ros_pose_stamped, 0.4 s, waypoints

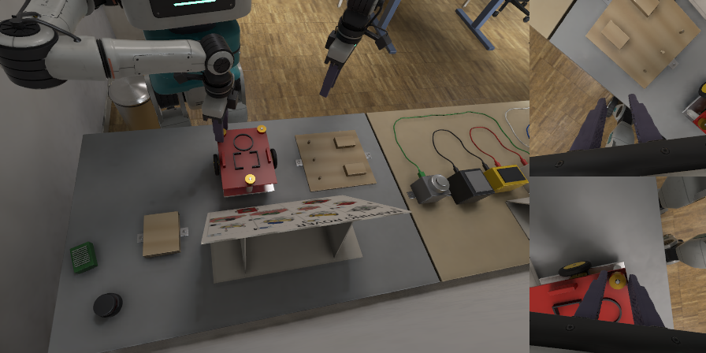R 351 -9 111, 0 0 -100, -85 53 0, 36. L 340 330 183, 0 0 -100, 62 -78 0, 38. Base. Camera 813 -123 736, -40 25 -88, 37 93 10
right_pose: {position: {x: 0.3511, y: -0.0088, z: 0.1106}, orientation: {x: 0.485, y: -0.875, z: 0.000, w: 0.001}}
right_gripper: {position: 0.0362}
left_pose: {position: {x: 0.3398, y: 0.3305, z: 0.1832}, orientation: {x: -0.944, y: -0.329, z: -0.001, w: 0.002}}
left_gripper: {position: 0.0383}
base: {forward: 0.0000, left: 0.0000, turn_left: 0.000}

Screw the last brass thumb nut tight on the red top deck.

right_pose: {position: {x: 0.3510, y: -0.0095, z: 0.1105}, orientation: {x: 0.823, y: -0.568, z: 0.000, w: -0.001}}
left_pose: {position: {x: 0.3397, y: 0.3305, z: 0.1833}, orientation: {x: -0.944, y: -0.329, z: -0.001, w: 0.002}}
